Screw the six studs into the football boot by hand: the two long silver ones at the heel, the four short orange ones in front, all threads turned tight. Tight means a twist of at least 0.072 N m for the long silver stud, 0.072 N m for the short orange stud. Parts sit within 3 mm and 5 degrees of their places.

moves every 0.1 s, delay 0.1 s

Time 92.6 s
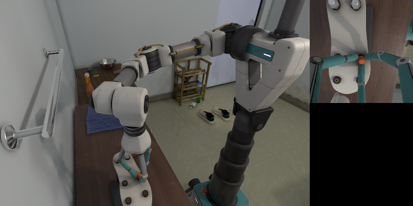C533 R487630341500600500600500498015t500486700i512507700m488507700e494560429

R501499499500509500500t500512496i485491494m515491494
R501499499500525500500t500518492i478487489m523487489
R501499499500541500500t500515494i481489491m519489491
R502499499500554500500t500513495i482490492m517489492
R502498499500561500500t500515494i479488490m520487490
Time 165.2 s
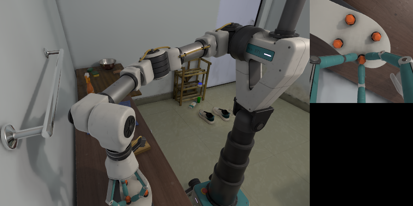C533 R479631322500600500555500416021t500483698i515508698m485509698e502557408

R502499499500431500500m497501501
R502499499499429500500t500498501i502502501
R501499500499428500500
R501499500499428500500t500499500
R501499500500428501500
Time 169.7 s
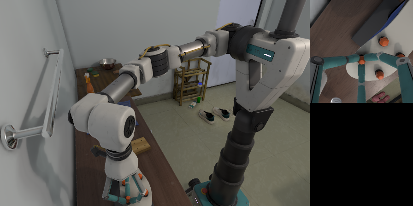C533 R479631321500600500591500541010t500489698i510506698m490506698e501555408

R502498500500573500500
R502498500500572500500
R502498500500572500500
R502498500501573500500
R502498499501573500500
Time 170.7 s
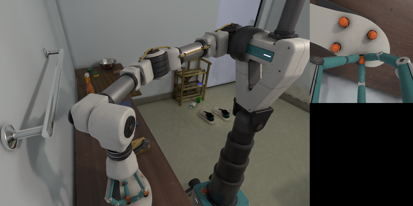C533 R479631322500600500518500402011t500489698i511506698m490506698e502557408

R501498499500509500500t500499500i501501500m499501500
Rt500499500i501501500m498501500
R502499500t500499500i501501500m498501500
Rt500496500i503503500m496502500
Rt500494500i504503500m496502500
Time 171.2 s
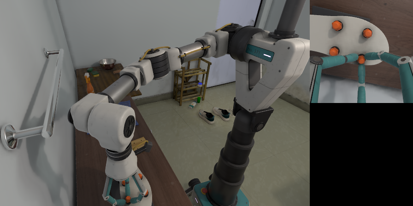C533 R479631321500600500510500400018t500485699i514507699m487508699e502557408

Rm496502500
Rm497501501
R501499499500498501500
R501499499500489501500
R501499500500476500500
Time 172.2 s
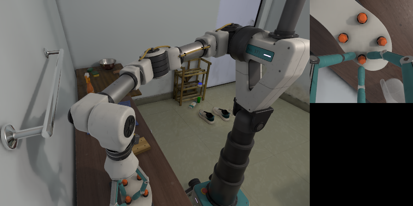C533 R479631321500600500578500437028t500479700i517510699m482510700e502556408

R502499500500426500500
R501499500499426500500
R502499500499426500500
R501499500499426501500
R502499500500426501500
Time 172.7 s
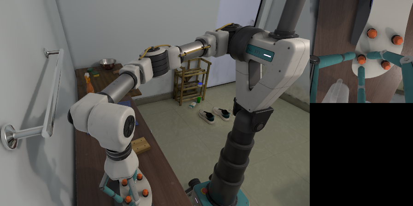C533 R479631322501600500594500534028t500479700i517510699m482510700e501555408

R501499499500426501500
R502499499500425500500
R501499499500425500500
R502499500500426500500
R501499500499426500500
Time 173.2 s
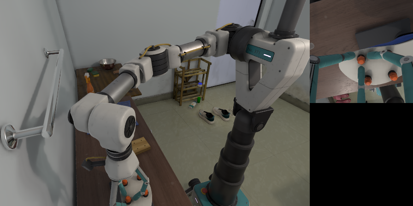C533 R479631322500600500518500598028t500479700i517510699m482510700e501554408

R502499499499426500500
R501499499500426500500
R502499499500425500500
R502499500500425500500
R502499500500426500500
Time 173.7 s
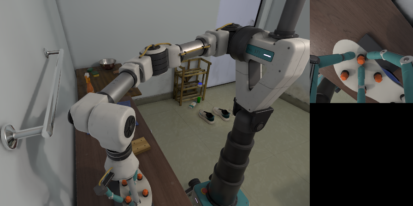C533 R479631321500600500425500566028t500479700i517510699m482510700e501553408

R501499500500426500500
R501499500499426500500
R501499499499426500500
R501499500499427500500t500504500i499499501m503498500
R501499499500437501500t500506500i494497501m505497500
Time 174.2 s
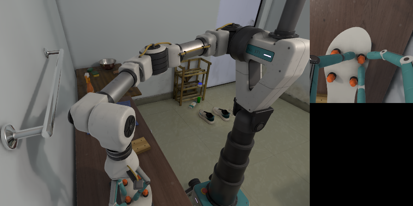C533 R479631322500600500405500470027t500480700i517510699m483510700e501553408

R502499499500450501500t500506500i496498501
R502499499500469500500t500506500i495497500m505497500
R502499500500486500500t500503499i497498499m503498499
R501499500500505500500t500509497i488493496m511494496
R501499500500521500500t500515494i481489492m518490492
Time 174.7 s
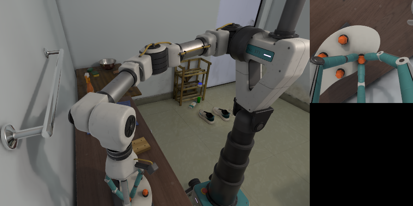C533 R479631321500600500425500433013t500487699i511506700m489506699e501552408

R501499499500540500500t500518493i476487489m522487490
R501499499501556500500t500518493e503505498
R501499499501566500500i476487489
R501499499501570500500t500518493m522487490
R501499500500572500500i476487488m523487489
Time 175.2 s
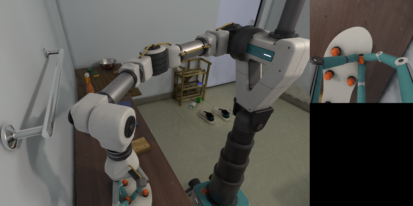C533 R479631321500600500400500500010t500488699i510505699m490506699e501554408

R501499500500572500500
R501499500500572500500
R501499500500572500500t500519493m523486489
R501498500501572500500i476486488
R501498500501572500500
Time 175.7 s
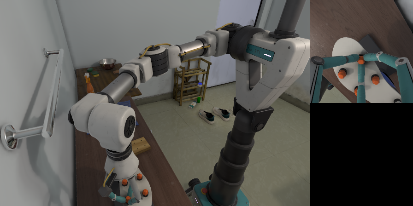C533 R479631321500600500446500584010t500488699i510505699m490506699e501554408

R501499499501572500500
R501499500500573501500
R502499500500573501500
R501498500500572500500
R501498499500572500500
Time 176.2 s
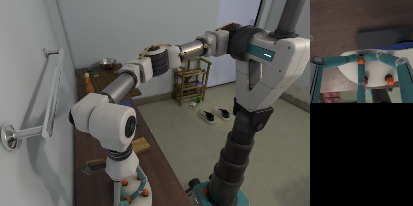C533 R479631321500600500542500591010t500489699i510505699m490506699e501555408

R501499499500572500500
R501499499501572500500
R501499500501572500500e503507497
R501498500500572500500
R501498500500573500500
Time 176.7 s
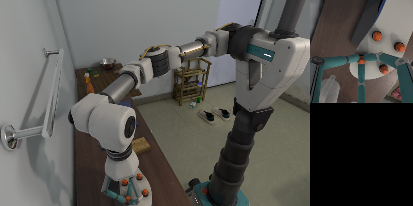C533 R479631321500600500599500513010t500489699i510506699m490506699e502556408

R501498500500573500500
R501499499500572500500
R501499499501572500500
R501498499500570500500
R501498499500561500500
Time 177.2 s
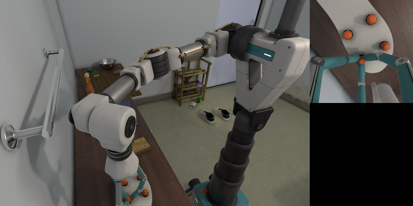C533 R479631321500600500564500424010t500489699i510506699m490506699e502557408

R501498500500549500500t500513495i481489492m517488492
R501499500500533500500t500505499i493497498m506496498
R501499500500519500500t500499500i500501500m499500500
R501499500500509500500t500499500i501501500m499501500
Rt500498500m498501500
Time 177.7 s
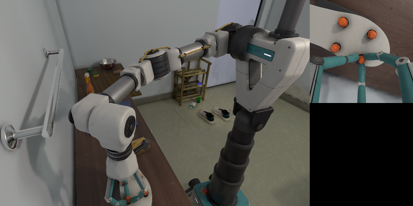C533 R479631322500600500523500403014t500487699i513507700m489507699e502558408

R502499499t500498500i501501500m498501500
Rt500495500i504503499m495502500
R502499499t500495500i505504499m495502500
Rt500496500i504503500
Rt500498500m498501500
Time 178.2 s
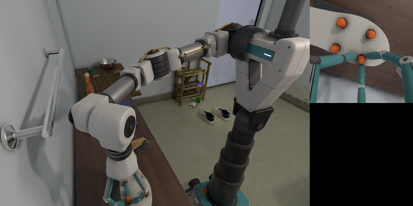C533 R479631321500600500522500402026t500481699i517510699m484510699e502558408

R502499500500492500500
R502499500500481500500t500499500
R501499500500465500500
R501499499500449500500
R501499499500438501500
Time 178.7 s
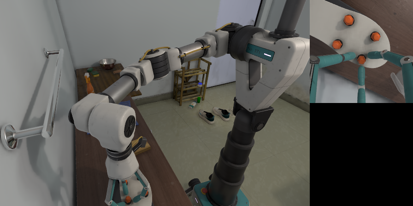C533 R479631322500600500552500414028t500480699i518511700m483510699e502557408

R502499499500433501500i499499500
R502499499500439501500t500506500i494496500m504498500
R501499500500449500500t500509500i496497500
R501499500500466500500t500504500i496497500m503498500
Rt500504500i496498500m503498500
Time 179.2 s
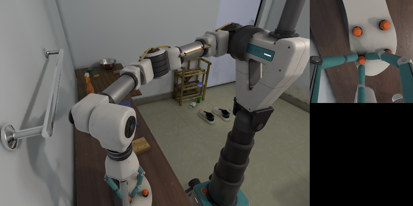C533 R479631321500600500597500475017t500487699i514507700m486508699e502556408

R502499499500499500500i496498500m503498500
R502499499500514500500m503498500
R502499499500531500500t500504498i494497497m505497498
R502499499500546500500t500510496i485492494m512493495
R502499500500557500500t500516493i478488490m519488491
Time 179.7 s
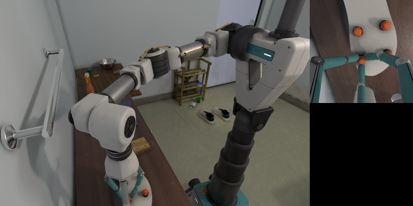C533 R479631321500600500589500455012t500488699i511506699m489507699e502556408

R501498499500562500500t500517494i477488490m520488491
R501498499500561500500t500516494i478489490m519489491
R501498499500558500500t500512496i482491493m515491494
R502498499500551500500i481491492m514490494
R502498499500544500500i480492492m513489494
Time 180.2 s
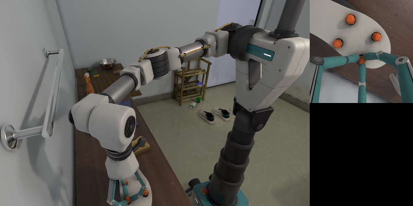C533 R479631322500600500528500404011t500489698i512504699m491508698e502557408

R502498499500534500500i479494492m512488494
R502498499500526500500t500513495m512487494
R502498499500517500500t500515494i476493490m514485492
Rt500518493i472492488m516483491
Rt500519492i470492487m517481490
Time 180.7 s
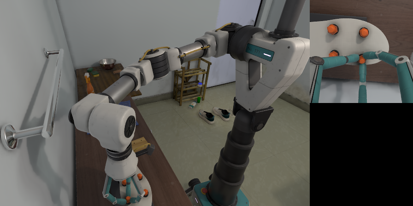C533 R479631322500600500493500400011t500489698i513502699m492508698e502558408

Rt500519493i470493487
Ri470494488m516480491
Rm515479490
R502498499500499500500t500512496i481495493m511488495
R502498499500497500500t500503499i495499499m502497499
R502498499500495500500t500499500i501500500m499500500
R502497499500494500500t500499500i501501500m499501500
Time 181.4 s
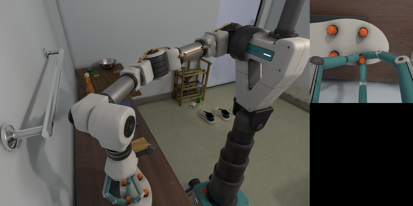C533 R479631322500600500494500400013t500488699i514502700m492509699e502557408

R502495499500494500500t500499500i501501500m498501500
R502490499500494500500t500498500i501502500m498501500
R502483499t500493500i505505500m493502500
R502473500501497500500t500487500i508508500m489504501
R501464500t500490501i507507500m490503501
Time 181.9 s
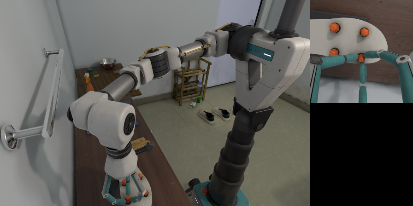C533 R479627321500600499502499400024t500481699i518506700m487511699e502555408

R501458500i504505500m493502501
R501456500m497500500
R502459500i500501500m498500500
R502465500
R502474500
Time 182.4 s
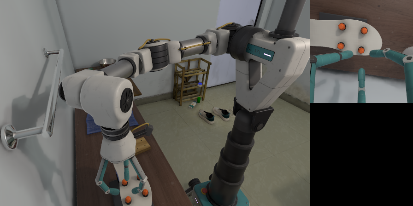C533 R479612321500600500503500400040t500474700i523513700m478513700e501547408

R501481500
hold
hold
hold
hold
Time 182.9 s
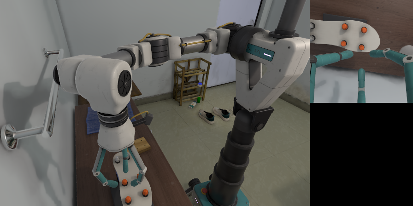C533 R479606322501600500503500400040t500474700i523513700m477513700e501544407

hold
hold
R502499499
hold
hold
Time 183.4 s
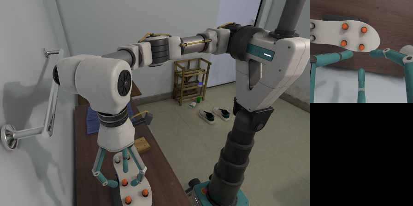C533 R479606322501600500503500400040t500474700i523513700m477513700e501544407

hold
hold
hold
hold
hold
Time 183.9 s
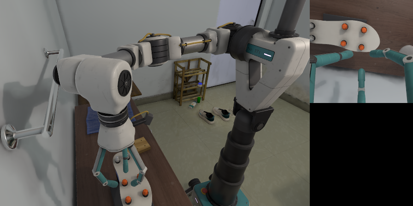C533 R479606321501600500503500400040t500474700i523513700m477513700e501544407

done
